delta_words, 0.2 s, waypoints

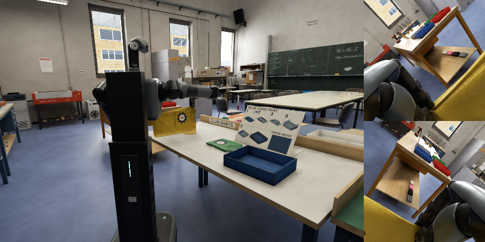R 85 271 1840, -12 96 24, -37 -27 89, 0, tips 16 36 124, 24 52 125, 6 54 126, -13 48 121. L -253 288 1671, -9 96 25, 27 27 -93, 0, tips 13 -37 123, 24 -50 125, 6 -52 125, -13 -48 121. Base. Camera 1292, -1 22 98, 100 2 0

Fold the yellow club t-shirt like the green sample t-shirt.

R left 6 up 14 away 7 tipaway 3 cw 3 tipleft 1t507542477i498475487m500485492r499500500 L left 15 up 16 away 23 tipaway 3 cw 2 tipleft 1t509461479i498524487m500513492r500500500 B500500500
